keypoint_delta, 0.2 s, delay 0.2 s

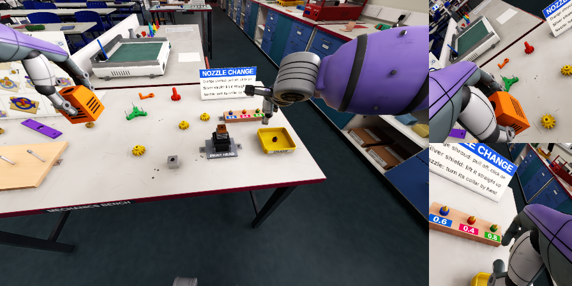R 167 316 395, 2 100 7, 22 -8 97, 14, tips 17 26 106, 17 68 108, 6 43 74, -10 40 66. L -281 171 266, 0 100 0, 12 0 -99, 45, tips 15 -19 124, 24 -78 125, 6 -78 125, -10 -44 55. Camera 378, 0 75 66, 100 0 0

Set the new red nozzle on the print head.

R470499554502501505483501498t500500500i500500500m500500500r500501500 L500500500498500515502500485t503481496i498510499m500508498r500500500
